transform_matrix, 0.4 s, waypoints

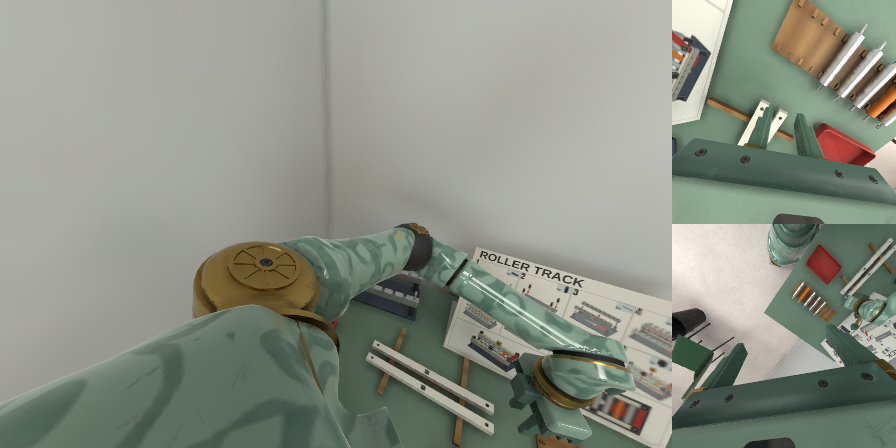R 379 -161 1356, 0 0 -100, 0 100 0, 110. L 474 137 900, -1 0 -100, -54 -84 0, 31. Base. Head 72 32. Camera 79 85 1443, 27 81 -53, 95 -31 0
right matrix: -1.000 0.001 0.001 0.379 0.001 1.000 0.000 -0.161 -0.001 0.000 -1.000 1.356; gripper: 0.110
left matrix: 0.843 -0.537 -0.007 0.474 -0.537 -0.843 0.004 0.137 -0.008 0.000 -1.000 0.900; gripper: 0.031
base: 0.000 0.000 0.000
head: 1.252 0.553

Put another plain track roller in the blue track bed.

right matrix: -1.000 0.000 0.000 0.379 0.000 1.000 0.000 -0.161 0.000 0.000 -1.000 1.356
left matrix: 0.673 -0.739 0.001 0.498 -0.739 -0.673 -0.005 0.044 0.004 0.003 -1.000 0.884
head: 1.251 0.553
